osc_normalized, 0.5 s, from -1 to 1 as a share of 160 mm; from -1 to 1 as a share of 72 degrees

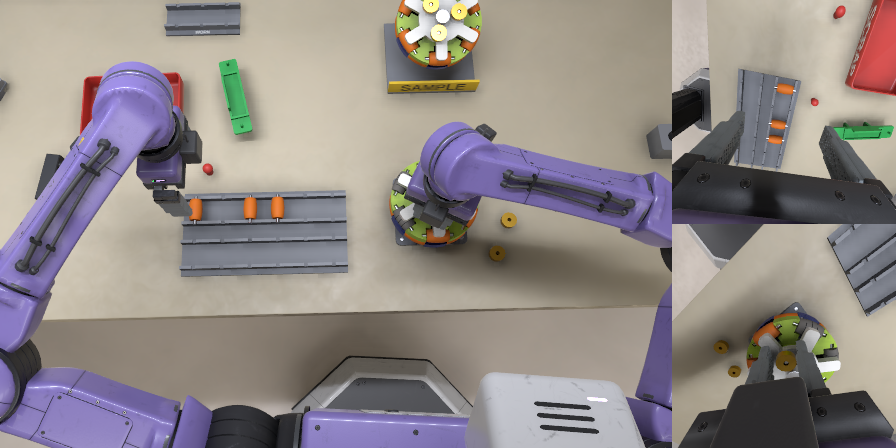R 423 -5 97, 0 0 -100, 40 92 0, 32. L 438 365 175, 0 0 -100, 100 7 0, 94. Base. Camera 142 132 963, 29 1 -96, 5 -100 0

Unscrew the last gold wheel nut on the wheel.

[0.010, 0.013, -0.005, 0.003, -0.001, -0.183, 0.56, 0.000, 0.000, 0.000, 0.000, 0.000, 0.000, -1.00, 0.000, 0.000, 0.000]
